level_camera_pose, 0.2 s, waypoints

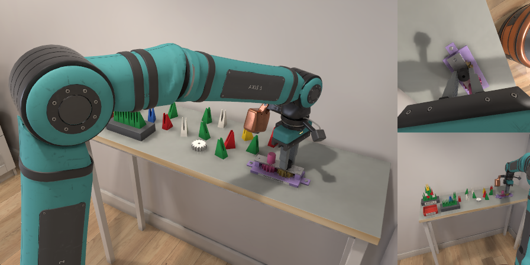R 243 539 726, 0 100 0, -75 0 -67, 25. Camera 587, 0 52 86, 100 1 0
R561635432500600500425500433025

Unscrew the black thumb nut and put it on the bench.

R561635431500600500474500403012
